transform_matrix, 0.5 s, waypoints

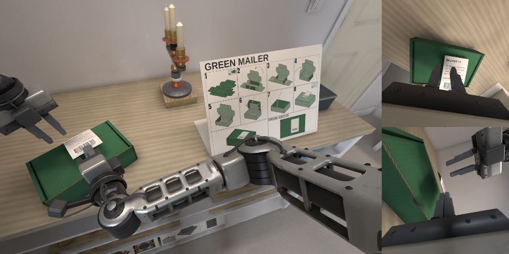R 430 180 122, 88 46 -11, 10 5 99, 0. L 484 265 146, 7 -12 -99, 54 -83 14, 24. Base. Head -12 46. Camera 119 -17 482, 68 -14 -72, -21 -98 0
right matrix: -0.462 0.097 0.882 0.430 0.887 0.047 0.460 0.180 0.003 0.994 -0.107 0.122; gripper: 0.000
left matrix: 0.836 0.543 0.075 0.484 0.549 -0.828 -0.119 0.265 -0.003 0.141 -0.990 0.146; gripper: 0.024
base: 0.000 0.000 0.000
head: -0.210 0.801

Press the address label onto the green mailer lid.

right matrix: -0.451 0.098 0.887 0.430 0.893 0.045 0.449 0.180 0.004 0.994 -0.107 0.087
left matrix: 0.841 0.536 0.074 0.509 0.541 -0.832 -0.120 0.232 -0.003 0.141 -0.990 0.102
head: -0.212 0.801
